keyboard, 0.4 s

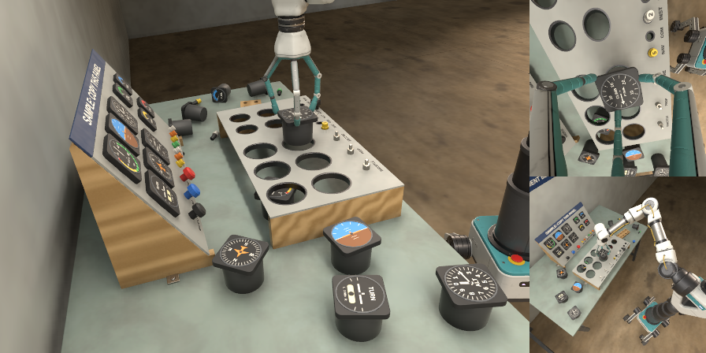R 42 424 974, 0 100 0, 88 0 -48, 89, tips 0 -51 199, 43 26 200, -44 26 200. Base. Camera 1392, -4 53 85, 100 8 0

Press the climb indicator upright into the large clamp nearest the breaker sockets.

> f35 l1 x15 thumb 0 10 -4 index -12 -7 -7 middle 12 -7 -7
